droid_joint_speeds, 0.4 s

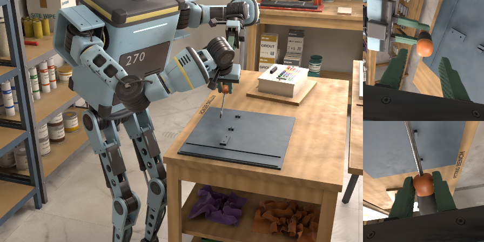R joints 85 9 -51 81 -92 99 127, 472 40 1052, -27 49 -83, -88 -48 0, 26. L joints 96 66 -65 136 -92 52 -79, 411 136 1139, 39 -68 -62, -31 53 -79, 45. Torso joints 472. Base. Camera 1457 -1217 1678, -62 65 -43, 73 69 -1

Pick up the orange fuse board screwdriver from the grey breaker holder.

[0.00, 0.00, 0.00, 0.00, 0.00, 0.00, 0.00, 1.00, -0.05, -0.07, -0.04, -0.03, -0.13, -0.03, 0.03, 0.59, 0.000, 0.000, 0.000, 0.000]
